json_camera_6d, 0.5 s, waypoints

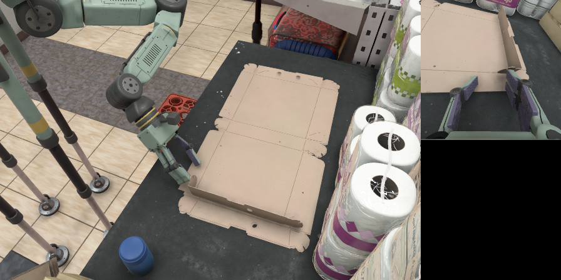R -53 70 868, 62 76 20, -44 55 -71, 61. Camera 735, -6 -63 -77
{"arm": {"position": [-0.053, 0.070, 0.868], "rotation": [0.649, -0.349, -0.676, -0.441, 0.552, -0.708], "gripper": 0.061}}

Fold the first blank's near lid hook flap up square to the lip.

{"arm": {"position": [-0.049, 0.073, 0.867], "rotation": [0.670, -0.425, -0.609, -0.315, 0.580, -0.751], "gripper": 0.060}}
